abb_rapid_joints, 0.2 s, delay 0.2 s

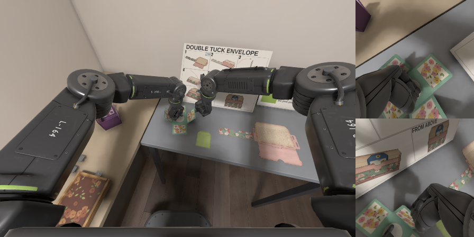R joints 98 25 -119 78 102 -62 139, 584 -92 45, 5 65 -76, 4 -76 -65, 0, tips 18 37 68, 15 39 104, 5 36 62, -8 33 56, -19 32 50. L joints 92 5 -119 63 -77 63 -34, 586 -18 11, 5 -60 -80, -3 -80 60, 0, tips 18 -37 67, 15 -39 104, 5 -36 62, -8 -34 56, -19 -33 50. Torso joints 668. Base. Head 0 50. Camera 130 -1 533, 64 0 -77, 0 -100 0
T_ROB_R: MoveAbsJ [97.7,24.8,-119.0,78.3,102.3,-61.6,139.4], vmax, fine, tool0;
T_ROB_R: g_MoveTo 0.0;
T_ROB_R: Set_thumb [17.9,37.1,67.8];
T_ROB_R: Set_index [14.6,39.4,104.3];
T_ROB_R: Set_middle [4.8,36.2,62.4];
T_ROB_R: Set_ring [-8.5,33.4,55.6];
T_ROB_R: Set_little [-18.9,32.3,50.3];
T_ROB_L: MoveAbsJ [91.9,4.8,-119.1,62.7,-77.2,63.4,-34.2], vmax, fine, tool0;
T_ROB_L: g_MoveTo 0.0;
T_ROB_L: Set_thumb [18.0,-37.2,67.5];
T_ROB_L: Set_index [14.7,-38.9,104.2];
T_ROB_L: Set_middle [4.9,-36.3,62.3];
T_ROB_L: Set_ring [-8.4,-33.8,55.5];
T_ROB_L: Set_little [-19.1,-32.9,49.8];
Set_torso [667.8];
Set_base [0.0,0.0,0.0];
Set_head [0.1,50.1];

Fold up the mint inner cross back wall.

T_ROB_R: MoveAbsJ [99.1,20.9,-118.1,79.1,100.6,-61.7,144.7], vmax, fine, tool0;
T_ROB_R: Set_thumb [17.9,37.4,68.0];
T_ROB_R: Set_index [14.6,41.3,105.3];
T_ROB_R: Set_middle [4.8,36.2,62.5];
T_ROB_R: Set_ring [-8.5,33.4,55.5];
T_ROB_R: Set_little [-18.3,32.5,50.8];
T_ROB_L: MoveAbsJ [91.4,4.5,-119.2,62.0,-77.1,63.6,-34.6], vmax, fine, tool0;
T_ROB_L: Set_thumb [18.2,-37.7,67.7];
T_ROB_L: Set_index [11.6,-58.9,107.2];
T_ROB_L: Set_middle [5.0,-36.4,62.9];
T_ROB_L: Set_ring [-8.3,-33.8,55.6];
T_ROB_L: Set_little [-19.0,-32.4,50.1];
Set_base [0.0,0.1,0.0];
